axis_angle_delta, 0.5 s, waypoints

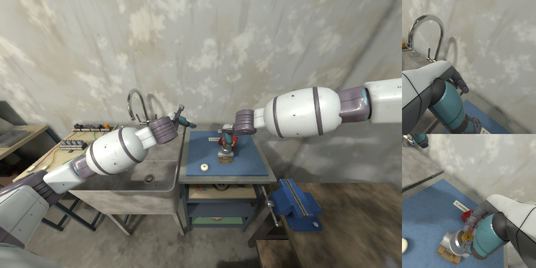R 730 1 140, 0 -1 -100, 95 30 0, 16, tips 22 39 153, 34 77 154, 9 75 154. L 735 225 253, 68 -46 -57, -56 -83 0, 44, tips 22 -14 153, 22 -101 154, 8 -54 93. Camera 162 19 654, 76 18 -62, 23 -97 0

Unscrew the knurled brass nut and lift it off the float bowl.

right position: 0.2 0.1 -0.1; rotation: 0.05 0.01 1.00 20.6; gripper: 0.1; thumb: 0.0 1.6 -0.5; index: -0.1 -0.7 -0.2; middle: -0.1 -0.8 -0.3
left position: 0.1 0.1 0.0; rotation: 0.13 0.34 0.93 0.1; gripper: 4.3; thumb: 0.0 0.1 0.0; index: 0.0 0.0 0.0; middle: 0.0 -0.1 0.1
